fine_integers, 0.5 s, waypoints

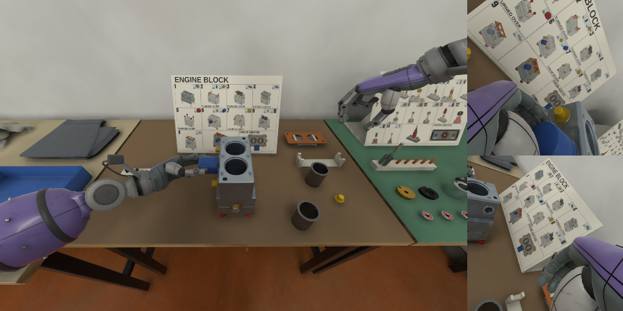R 531 -317 1043, 0 0 -100, 71 71 0, 38, tips 15 20 124, 24 73 125, 6 74 125, -10 40 66. L 469 80 939, 2 -100 0, -92 -2 40, 51, tips 15 -14 125, 24 -80 126, 6 -80 126, -10 -43 56. Base. Head 0 45. Camera 182 0 1265, 71 0 -71, 0 -100 0
53076,-31736,104287,-12041,-29005,72,3816,1506,2013,12392,2377,7297,12548,639,7362,12520,-995,4000,6615,46949,8049,93873,13820,-8887,9189,5106,1524,-1396,12452,2396,-8003,12551,648,-8000,12584,-992,-4272,5626,0,0,0,0,7846

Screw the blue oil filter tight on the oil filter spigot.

53035,-31707,104277,-12037,-29002,63,3867,1508,2040,12434,2360,7226,12525,641,7345,12515,-995,4021,6560,47061,8182,93792,15718,-2606,2977,5053,1541,-1445,12453,2396,-7904,12552,646,-7941,12588,-986,-4001,6580,17,22,1,0,7830
